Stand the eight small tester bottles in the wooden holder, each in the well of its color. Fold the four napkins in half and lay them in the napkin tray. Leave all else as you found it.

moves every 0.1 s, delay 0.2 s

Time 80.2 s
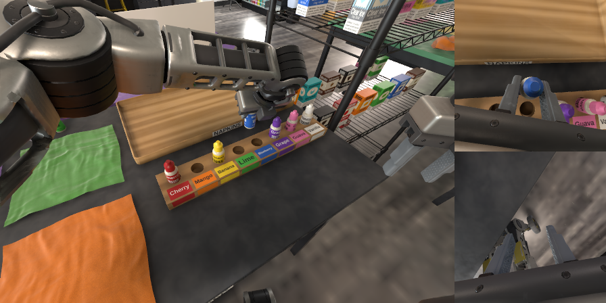C548 R575567300500600500598500478049e627529253 L516582359485582555597500526029e461519300 E492548

L507509490
L503511495
L501510498
L500508500
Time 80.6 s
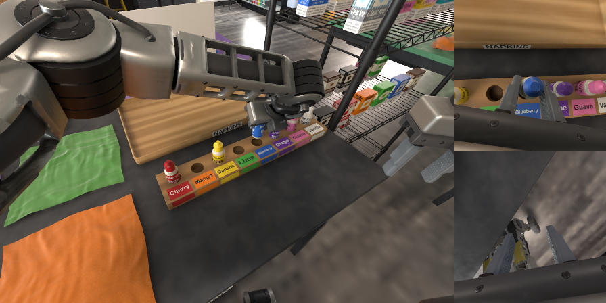C548 R575567300500600500598500478049e627529253 L520585353485582555596500526029e463521299 E492548

L500506501
hold
L500501500
hold
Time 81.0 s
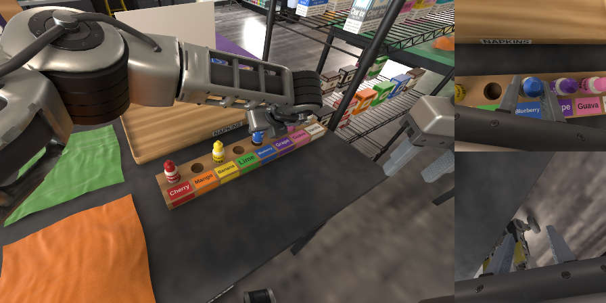C548 R575567300500600500598500478049e627529253 L520588353485582555596500526029e464522299 E492548

hold
L500501500
L500502500
L500504500
L500506500
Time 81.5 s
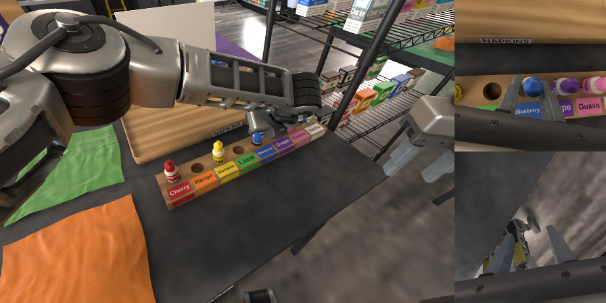C548 R575567300500600500598500478049e627529253 L520589353485582555596500526029e464522299 E492548

L500508500
L500509500
L500509500
L500508500
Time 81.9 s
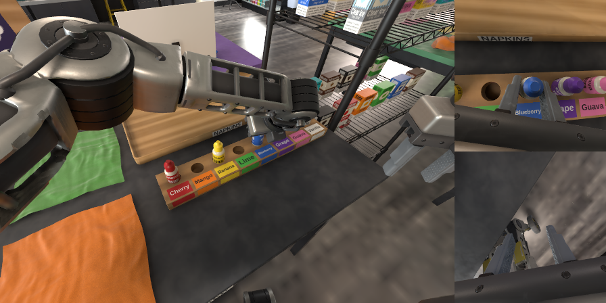C548 R575567300500600500598500478049e627529253 L520592353485582555596500526029e464524299 E492548

L500507500
L500506500
L499504500
L499502500
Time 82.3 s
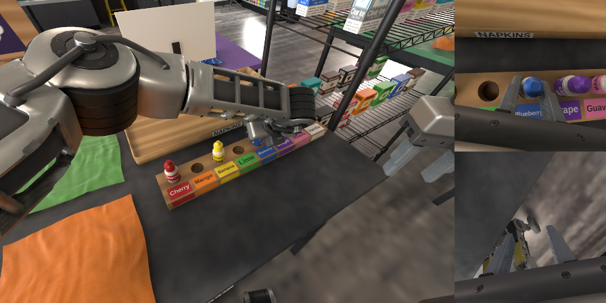C548 R575567300500600500598500478049e627529253 L520595353485582555596500526029e465526299 E492548

hold
hold
L500502500500500500514
hold
hold
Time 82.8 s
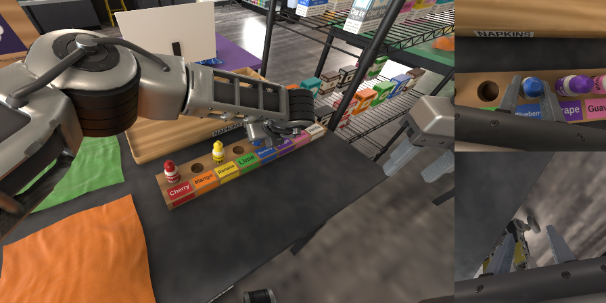C548 R575567300500600500598500478049e627529253 L520595353485582555596500526030e464526300 E492548

hold
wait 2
L500495500
L500490500
L500483500
